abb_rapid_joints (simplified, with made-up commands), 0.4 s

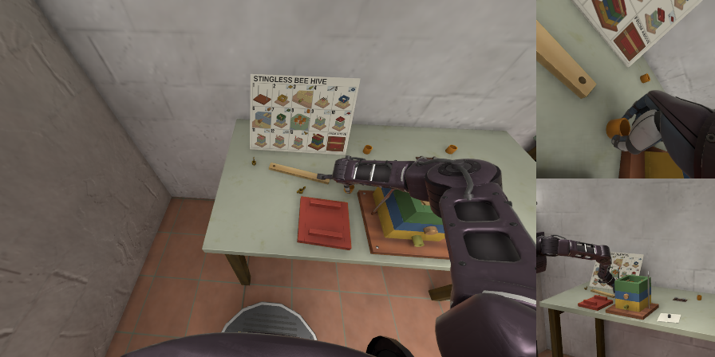R joints 77 30 -122 70 43 -60 89, 581 -256 26, -12 -29 -95, 93 -38 0, 14, tips 13 21 104, 13 59 105, 5 36 61, -8 34 55, -18 33 49. Torso joints 752. Base. Camera 126 4 646, 60 5 -80, 8 -100 0
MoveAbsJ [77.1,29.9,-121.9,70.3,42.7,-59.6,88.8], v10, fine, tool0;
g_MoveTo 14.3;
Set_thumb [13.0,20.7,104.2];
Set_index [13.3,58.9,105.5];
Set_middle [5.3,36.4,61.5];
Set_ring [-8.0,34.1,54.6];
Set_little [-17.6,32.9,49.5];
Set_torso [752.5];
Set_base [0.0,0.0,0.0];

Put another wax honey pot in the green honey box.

MoveAbsJ [83.3,35.6,-121.1,80.4,42.8,-62.3,85.0], v150, fine, tool0;
g_MoveTo 0.3;
Set_thumb [13.9,28.1,102.6];
Set_index [13.8,52.2,103.8];
Set_middle [5.3,36.4,57.2];
Set_ring [-8.0,34.1,51.1];
Set_little [-17.7,32.9,46.4];
